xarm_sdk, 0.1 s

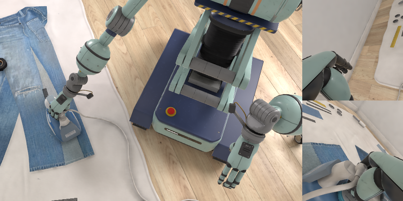R 443 -559 100, 8 -16 -98, 94 -33 13, 0, tips 17 48 120, 21 60 124, 5 50 123, -13 58 123. L 511 152 474, 0 0 -100, -100 0 0, 96, tips 15 12 123, 21 -106 124, 4 -106 125, -13 -107 122. Camera 886 -38 1347, -49 -12 -87, -38 92 9
right.set_servo_cartesian([443.5, -558.9, 99.5, 172.3, 7.0, 69.9])
right.set_gripper_position(0)
right.move_thumb(17.1, 47.6, 120.5)
right.move_index(21.0, 60.1, 123.7)
right.move_middle(4.5, 50.2, 122.8)
right.move_ring(-12.9, 58.0, 122.6)
left.set_servo_cartesian([510.5, 151.5, 474.1, 179.9, 0.0, -89.9])
left.set_gripper_position(850)
left.move_thumb(15.0, 12.0, 123.1)
left.move_index(21.1, -105.6, 124.2)
left.move_middle(4.0, -106.2, 125.3)
left.move_ring(-12.6, -106.9, 121.5)

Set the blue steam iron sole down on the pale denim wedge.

right.set_servo_cartesian([443.6, -558.9, 104.0, 172.2, 7.0, 70.0])
right.set_gripper_position(426)
right.move_thumb(15.1, 14.6, 124.5)
right.move_index(21.0, 81.1, 125.7)
right.move_middle(3.7, 77.8, 126.5)
right.move_ring(-12.9, 81.0, 121.6)
left.set_servo_cartesian([510.4, 151.6, 474.2, 179.9, 0.0, -89.9])
